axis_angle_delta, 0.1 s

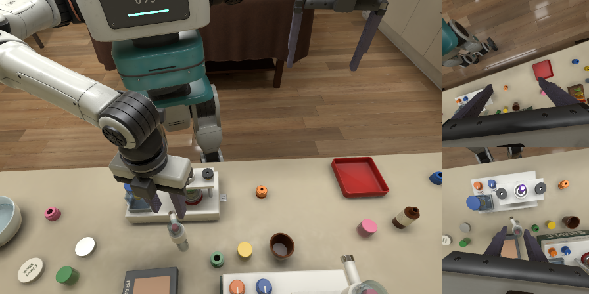R 553 -40 184, 0 0 -100, 47 88 0, 47. L 379 361 361, 0 0 -100, 40 92 0, 128. Base. Camera 819 29 663, -64 13 -76, 24 97 -4

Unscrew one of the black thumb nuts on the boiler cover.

right position: -1.2 0.0 0.4; rotation: 0.00 0.00 -1.00 26.0
left position: 0.0 0.0 0.0
base: 0.0 0.0 0.0
